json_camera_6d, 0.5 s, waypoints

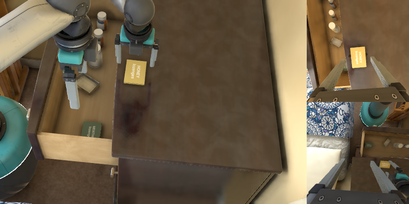R -153 -35 804, -9 55 83, 7 -83 56, 80. L -48 -115 1083, -7 40 91, 99 11 3, 80. Camera 1112, 9 -55 -83
{"right": {"position": [-0.153, -0.035, 0.804], "rotation": [-0.994, -0.106, -0.033, 0.070, -0.828, 0.556], "gripper": 0.080}, "left": {"position": [-0.048, -0.115, 1.083], "rotation": [0.085, -0.909, 0.407, 0.994, 0.108, 0.033], "gripper": 0.080}}

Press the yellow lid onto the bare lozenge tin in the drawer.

{"right": {"position": [-0.153, -0.035, 0.804], "rotation": [-0.994, -0.106, -0.033, 0.070, -0.828, 0.556], "gripper": 0.080}, "left": {"position": [-0.048, -0.090, 1.118], "rotation": [0.086, -0.909, 0.408, 0.994, 0.109, 0.033], "gripper": 0.068}}
